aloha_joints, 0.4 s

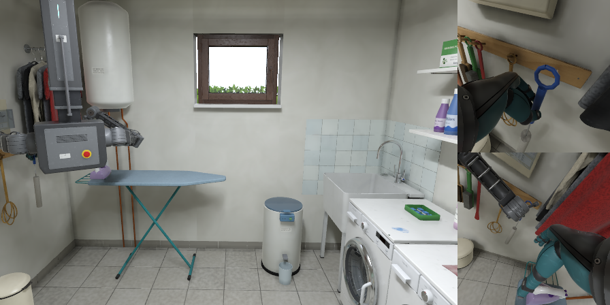R joints 71 35 -46 108 72 -89 17, 525 -76 412, 0 3 -100, 71 70 2, 96, tips 15 -12 123, 21 106 124, 4 106 125, -13 107 122. L joints 87 30 -97 86 -145 102 -11, 687 242 273, 71 12 -70, 15 -99 -1, 11, tips 15 -32 124, 21 -58 125, 4 -58 125, -12 -52 122. Torso joints 610. Base. Camera -1845 50 763, 84 -49 -21, -50 -86 1
[1.516, 0.529, -1.698, 1.499, -2.529, 1.787, -0.200, 0.11, 0.015, -0.032, 0.124, 0.021, -0.058, 0.125, 0.004, -0.058, 0.125, -0.012, -0.052, 0.122, 1.244, 0.605, -0.807, 1.881, 1.255, -1.546, 0.305, 1.00, 0.015, -0.012, 0.123, 0.021, 0.106, 0.124, 0.004, 0.106, 0.125, -0.013, 0.107, 0.122, 0.610, 0.000, 0.000, 0.000]

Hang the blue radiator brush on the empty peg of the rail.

[1.516, 0.474, -1.783, 1.271, -2.478, 1.691, -0.173, 0.00, 0.016, -0.048, 0.119, 0.020, -0.048, 0.122, 0.005, -0.051, 0.122, -0.012, -0.052, 0.122, 1.241, 0.606, -0.807, 1.882, 1.254, -1.544, 0.304, 1.00, 0.015, -0.012, 0.123, 0.021, 0.106, 0.124, 0.004, 0.106, 0.125, -0.013, 0.107, 0.122, 0.612, 0.000, 0.000, 0.001]
